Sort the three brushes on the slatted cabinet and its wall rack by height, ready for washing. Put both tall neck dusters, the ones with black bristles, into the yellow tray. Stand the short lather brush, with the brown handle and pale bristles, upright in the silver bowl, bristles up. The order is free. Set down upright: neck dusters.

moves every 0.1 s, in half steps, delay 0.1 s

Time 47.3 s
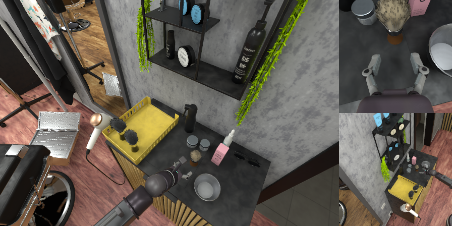C551 R519683320560559554567500426053e471654278

R526506525497500503500
R534508529496500504500
R534506529
R529504527497500503500
R528502526
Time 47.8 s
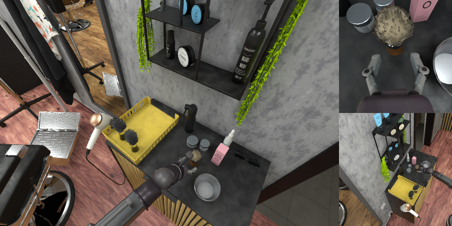C551 R526684326559562552567500426053e478654284

R526500525
R522500518
R513500512
R506500505
hold
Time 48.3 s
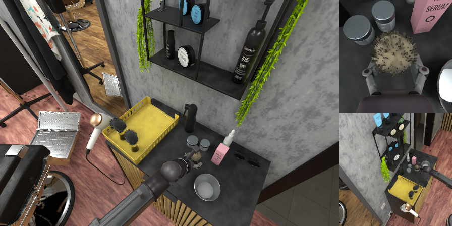C551 R532685332558563552567500426053e485654291

R500498500500500500460
R500498500500500500460
R500500500500500500460
R500500500500500500460
R501500499500500500490
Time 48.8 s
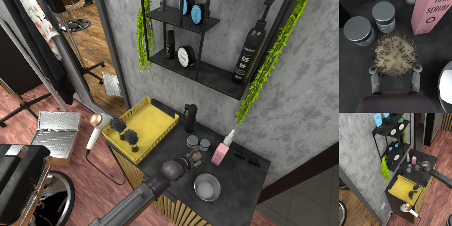C551 R532685332558563552567500426035e485654290

R500500500500500500490
R501500501500500500490
hold
hold
R500500500
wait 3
R499490499505500494500
R496478496511500488500
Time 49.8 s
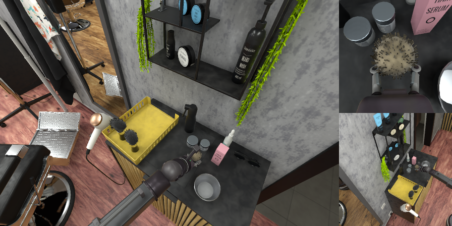C551 R532684332559561553567500426034e484654290

R493464490518500481500
R491452486522500477500
R495448476523502475500
R501450460520504475500
R511464439514506483500
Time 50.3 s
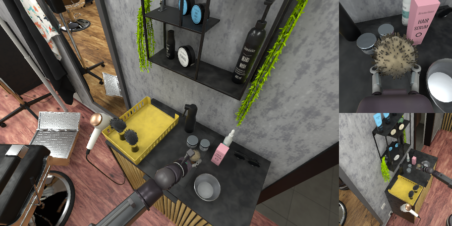C551 R531673326570537561566500425034e477654281

R519480422508508491500
R525492414503512497500
R527498413500512500500
R523500426500510500500
R519502441499508501500
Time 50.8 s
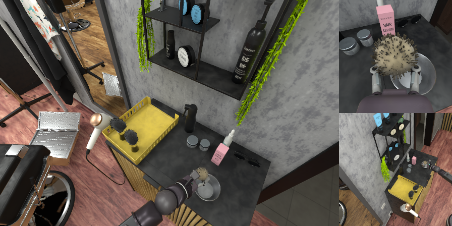C551 R536670306576532556559500420034e478654266

R514506461497506503500
R508510480496504504500
R504508493
R501502499499500501500
hold
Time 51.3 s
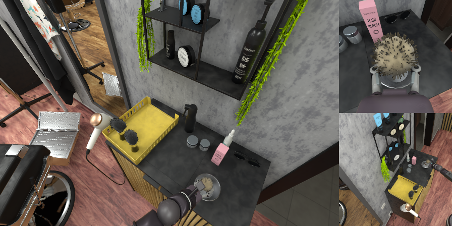C551 R539672299577535553556499417034e480654260

hold
R500500500
hold
R503504500499500504500
R504514501496500507500
R506526503491500513500
R507536507487500520500
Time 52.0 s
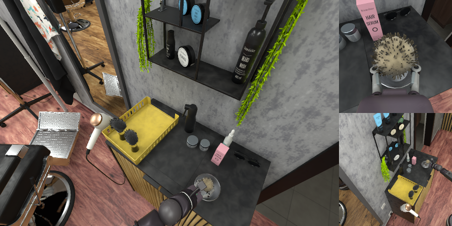C551 R539674299576540552557500418034e481654260

R507538507485500522500
R507534504488500519500
R506526503489500515500
R504520501491500513500
R503518503493500510500
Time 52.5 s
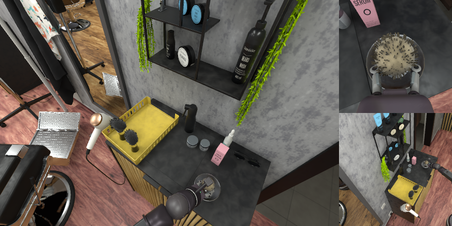C551 R541683300567558546557499418034e488654265

R503514503495500509500
R503510503495500506500
hold
hold
hold
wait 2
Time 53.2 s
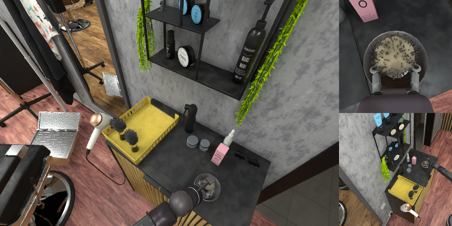C551 R542685301565563544557499418034e489654266

hold
hold
R500500500500500500514
hold
hold
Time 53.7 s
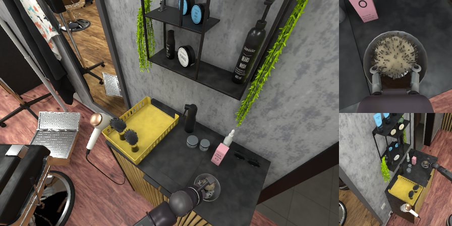C551 R542685301565563544557499418037e489654266

hold
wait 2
R499498499
R494494495503500497500
R485486489507500493500
R475478482508500488500
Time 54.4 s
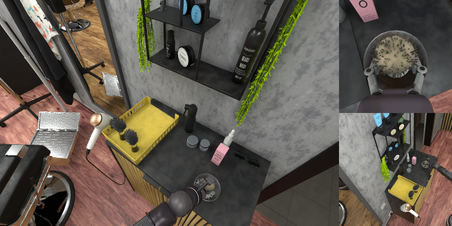C551 R541684300565562544557499418048e488654266

R465476476509500487500
R455480469508500488500
R449486464505500491500
R445490462
R446494464503500497500
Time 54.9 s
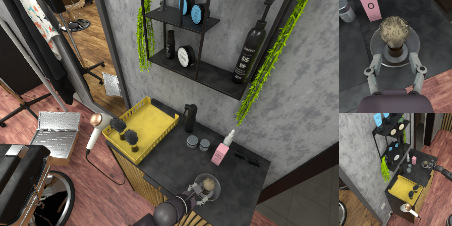C551 R531679293571552548557500418048e475654256

R455498469
R465500476
R477500484
R487500491
hold
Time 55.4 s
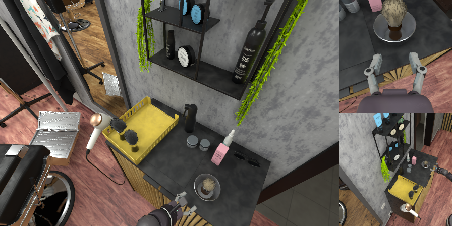C551 R520678286572550549557500418048e464654248

R500500500
hold
hold
hold
hold
